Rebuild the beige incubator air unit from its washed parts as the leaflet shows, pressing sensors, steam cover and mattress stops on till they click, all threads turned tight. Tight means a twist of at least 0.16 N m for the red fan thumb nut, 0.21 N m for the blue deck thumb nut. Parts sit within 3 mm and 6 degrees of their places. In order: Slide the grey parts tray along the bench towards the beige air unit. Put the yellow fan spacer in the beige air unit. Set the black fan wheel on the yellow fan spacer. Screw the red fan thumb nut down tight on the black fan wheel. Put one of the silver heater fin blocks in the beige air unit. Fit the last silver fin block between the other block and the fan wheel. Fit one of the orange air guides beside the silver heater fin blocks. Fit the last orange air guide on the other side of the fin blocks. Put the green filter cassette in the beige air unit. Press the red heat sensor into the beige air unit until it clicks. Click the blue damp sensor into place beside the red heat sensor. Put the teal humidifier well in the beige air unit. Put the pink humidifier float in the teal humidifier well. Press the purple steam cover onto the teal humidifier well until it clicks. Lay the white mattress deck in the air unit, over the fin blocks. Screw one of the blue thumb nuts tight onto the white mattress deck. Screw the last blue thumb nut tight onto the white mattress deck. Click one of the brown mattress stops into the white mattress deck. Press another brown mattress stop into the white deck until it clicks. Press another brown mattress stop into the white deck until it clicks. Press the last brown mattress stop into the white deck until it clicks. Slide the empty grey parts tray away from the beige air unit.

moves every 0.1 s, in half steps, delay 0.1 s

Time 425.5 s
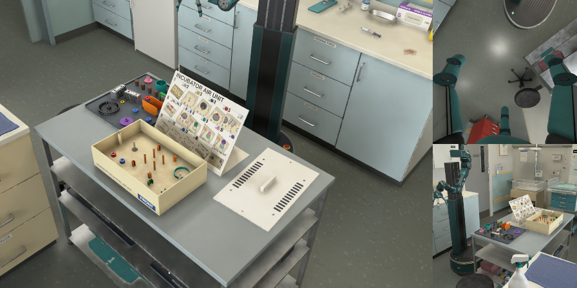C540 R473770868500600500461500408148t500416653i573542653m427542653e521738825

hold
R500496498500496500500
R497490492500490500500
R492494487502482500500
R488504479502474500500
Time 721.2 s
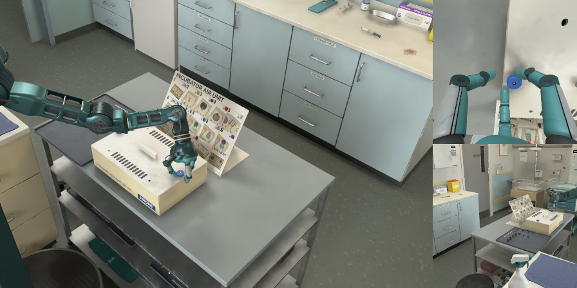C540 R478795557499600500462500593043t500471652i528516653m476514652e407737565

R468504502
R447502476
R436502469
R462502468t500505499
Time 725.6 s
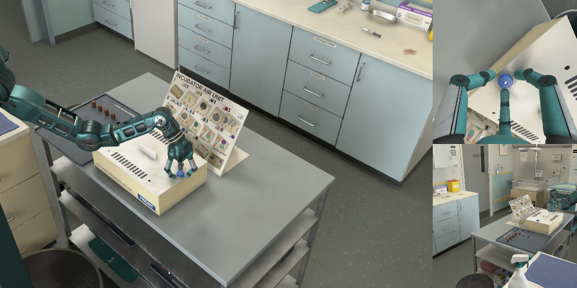C540 R475795558500600500409500542040t500472652i524514653m476514653e396756560

hold
R500502500t500501500i499499500m501499500
Rt500504500i495497500m504497500
hold
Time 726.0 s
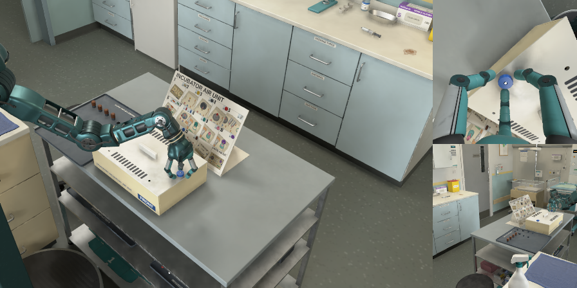C540 R476795558500600500409500542039t500472652i524514653m476514653e396756560

Rt500504500m504497500
R500504500t500504500i495497500m505497500
Rt500504500i495497500
Rt500504500m505497500
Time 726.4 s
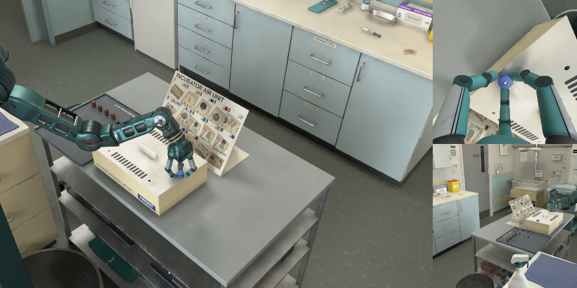C540 R475795558500600500409500542029t500477652i519511653m480511653e396756560

R500504500500506500500t500504501i499500500m501500500
R500504500500542502500t500504500
R500504500500582502500t500508496i488493494m512493494
R502504502500604500500t500525485i468481477m533481477
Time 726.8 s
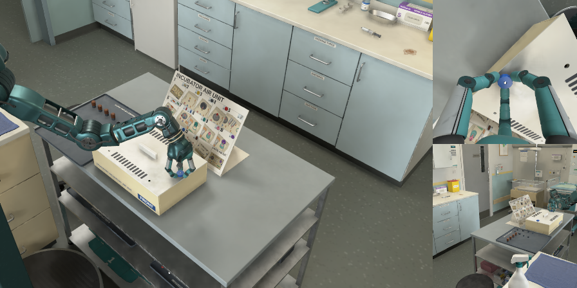C540 R475795558500600500414500551025t500480653i518510653m481511653e397755561

R500504502500604498500t500538471i454474454m546473454
R500502500498568498500t500541467i452473446m548473447
R500500500498530500500t500540468i453473448m547473448
hold
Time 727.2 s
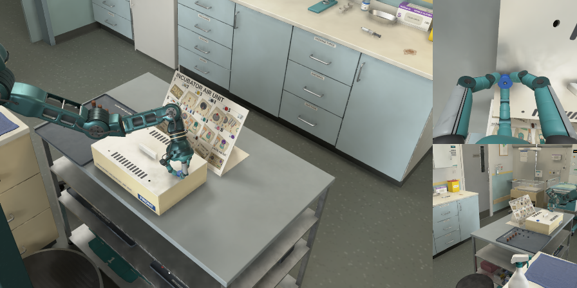C540 R475796558500600500461500592020t500483651i516509651m484509652e403745565

Rm547473449
R500500500500506500500
R500500500500528500500
R502500502500552500500
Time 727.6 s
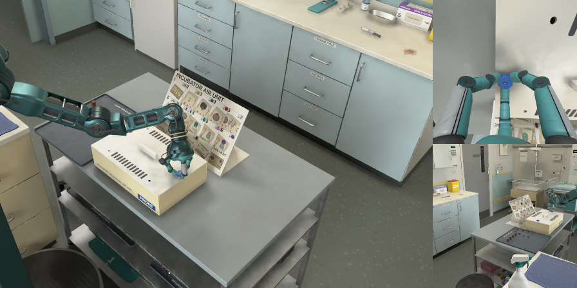C540 R475796558500600500464500593019t500483651i516509651m484509651e404744565

R502500502500554500500
R500500500500534500500
hold
hold
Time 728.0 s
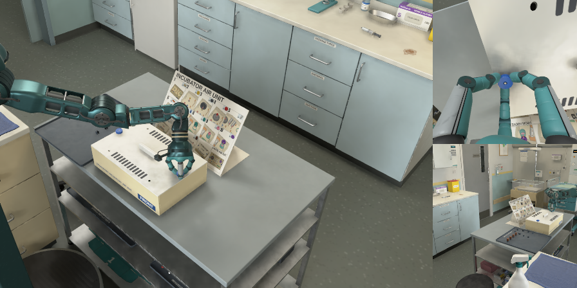C540 R475796558500600500493500600019t500483651i516509651m484509651e409733566

Rt500533476i458476461m541477462
R500498500t500514493i481489489m519489489
Rt500499500i500500501m500500501
Rt500499500i501500500m499500500
Rt500499500i501501500m499501500
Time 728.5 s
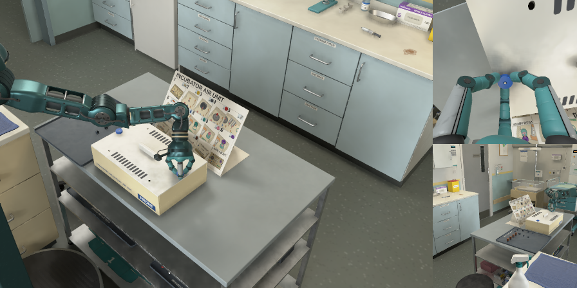C540 R475795558500600500494500600022t500481651i517510652m483510652e409733566

R500500500500500500500t500499499i501501499m499501499
R500496500500490500500t500496499i503502499m496502499
R500492502500480500500t500494500i504502499m495503499
R500486502500470500500t500495501i504502500m496502500
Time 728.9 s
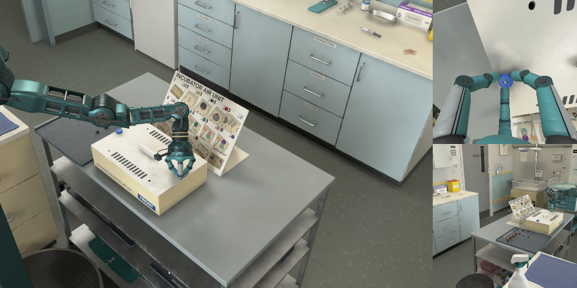C540 R475795558500600500490500599029t500478651i520512652m480511652e408736566

R498480502500466500500i502501501m498501501
R497470508500476500500t500499501
R494462521500488500500
R490470551500488500500
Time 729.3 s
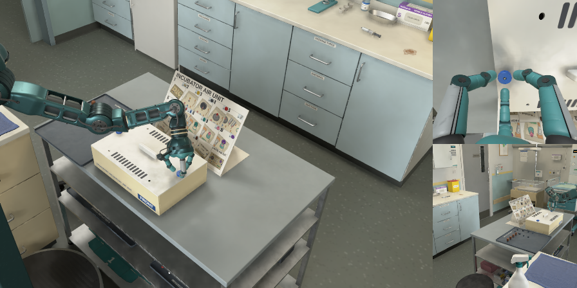C540 R475791558500600500472500596036t500474652i523513652m477513652e406741566

R481488583498484500500
R475502603498480500500
R474504610500480500500
R470506608500480500500
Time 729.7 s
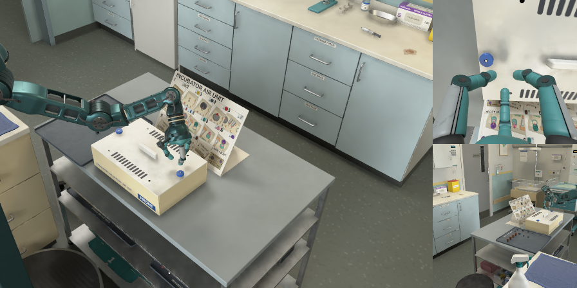C540 R472787573500600500462500593036t500474652i523513653m477513652e403743573

R468506608502478500500
R465508604502478500500
R461508605500478500500
R455506604500478500500
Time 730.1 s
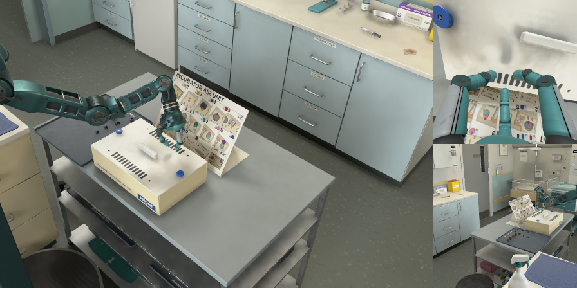C540 R466789595500600500449500586036t500474652i523513653m477513652e398745584

R451506602500478500500
R447506600500478500500
R444506597500478500500
R440506595502478502500
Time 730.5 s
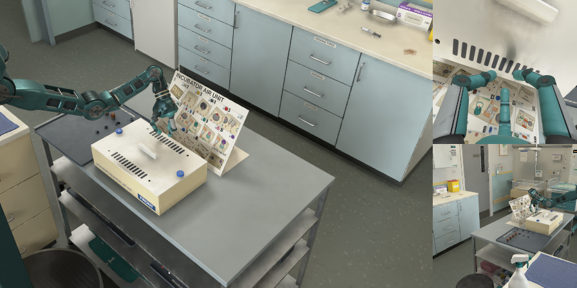C540 R456790616500600499436501577036t500474652i523513653m477513652e391747595

R436508592502478502500
R430508590500478500500
R427506587500478500500
R425506583500478500500
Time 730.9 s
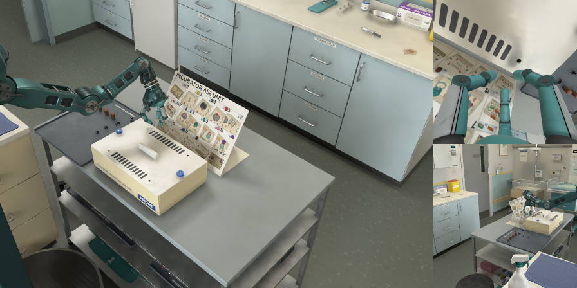C540 R443792635500600500425500566036t500474652i523513653m477513652e382749603

R422506579500478502500
R418508576500478502500
R416506574502478500500
R411508570502478500500
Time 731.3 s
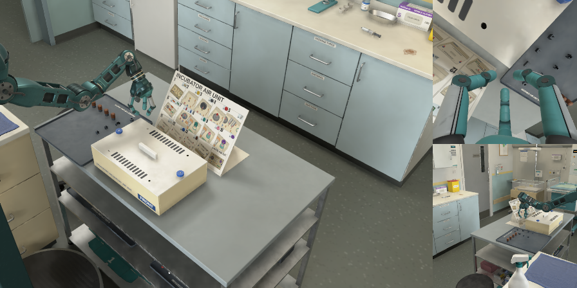C540 R427793652500600499415500553036t500474652i523513653m477513652e373750611

R409506566500478500500
R406506561500478500500
R404510557500478500500
R407522555500478502500
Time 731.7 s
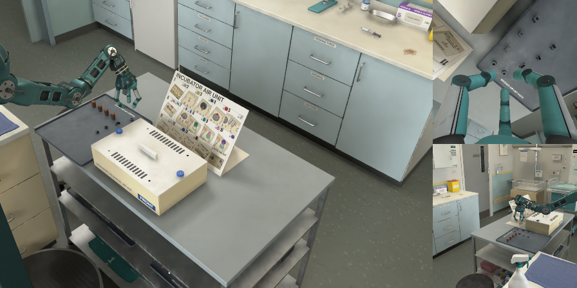C540 R409794666501600500408501539036t500474652i523513653m477513652e362752616

R415538550500480502500
R438562537502484502500
R460576523502490500500
R483570510500496500500
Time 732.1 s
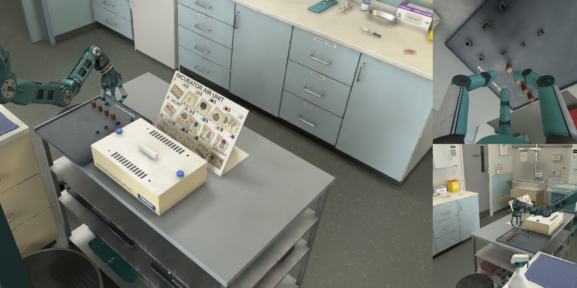C540 R392802676500600500403500526036t500474652i523513653m477513652e353754619

R494552503
R500528500
hold
hold
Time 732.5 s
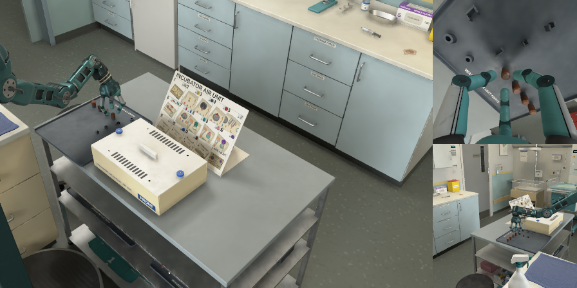C540 R389813677500600500403500524036t500474652i523513653m477513652e351755619

hold
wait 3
R500516498t500505500i495497500m504498500
R498530496
R498530496t500505500m504497500
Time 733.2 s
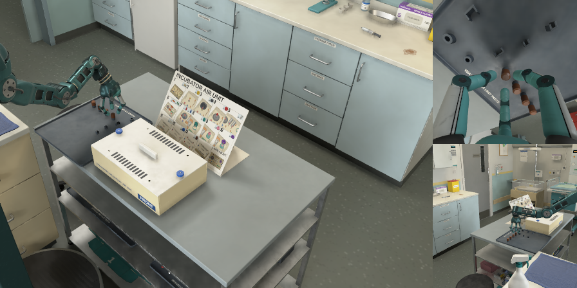C540 R389814677500600500403500524034t500475652i522513653m478513652e351755619

R500518500t500505500i495497500m504497500
Rt500505500i495497500m504497500
Rt500505500i495497500m504497500
Rt500505500i495497500m505497500
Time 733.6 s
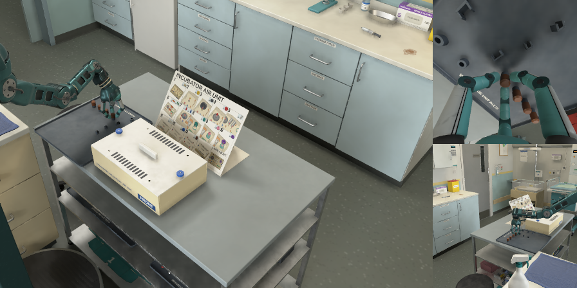C540 R389819677500600500403500524021t500482652i516509653m483510653e351755618

Rt500505500i499499500m502499500
Rt500504498i493496496m506496497
R500498500t500508495i487492492m512493493
R500482500t500512493i482490489m517490489
